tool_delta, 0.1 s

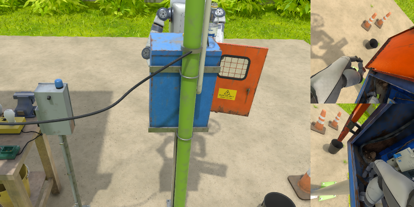R 196 1030 1342, -2 99 -16, 85 -6 -52, 10, tips 18 29 106, 18 65 108, 6 43 74, -10 40 66, -22 39 60. L 276 882 1484, 9 45 -89, -59 -69 -41, 0, tips 33 -78 94, 29 -110 121, 6 -40 64, -10 -37 59, -22 -38 55. Camera 2029, 2 57 82, 100 -3 0

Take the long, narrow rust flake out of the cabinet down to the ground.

R501501502500500500498t500502500i500497499m500500500r500500500l501500499 L500500500t500500500i500500500r500500500l500500499
